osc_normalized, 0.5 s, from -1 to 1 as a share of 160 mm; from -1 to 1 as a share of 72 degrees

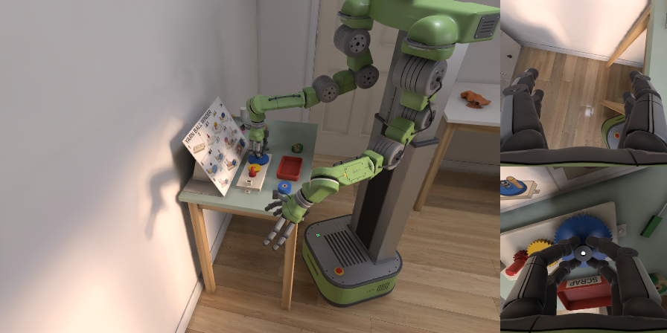R 470 -227 58, -1 1 -100, -68 -73 0, 7, tips 19 -12 146, 18 11 146, -18 12 146, -18 -12 146. L 578 288 124, 56 -21 -80, -34 -94 0, 126, tips 18 74 147, 18 -74 147, -18 -74 147, -18 74 147. Base. Camera 811 953 902, -20 -78 -60, -96 27 -3

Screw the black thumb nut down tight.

[0.003, 0.003, 0.047, 0.000, -0.001, 0.549, 0.69, -0.001, -0.013, 0.001, 0.000, 0.015, 0.000, 0.000, 0.011, 0.001, 0.000, -0.013, 0.001, 0.000, 0.000, 0.000, 0.000, 0.000, 0.000, -1.00, 0.000, 0.000, 0.000, 0.000, 0.000, 0.000, 0.000, 0.000, 0.000, 0.000, 0.000, 0.000, 0.000, 0.000, 0.000]
